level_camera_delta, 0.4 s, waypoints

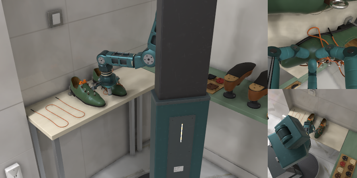R -148 879 1582, 1 77 63, -11 -63 77, 15, tips 0 -16 136, 14 8 136, -14 8 137. Base. Camera 934, -1 49 87, 100 1 0

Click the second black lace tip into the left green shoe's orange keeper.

R495500520519555526501t500500500i500500500m500500500 B500500500
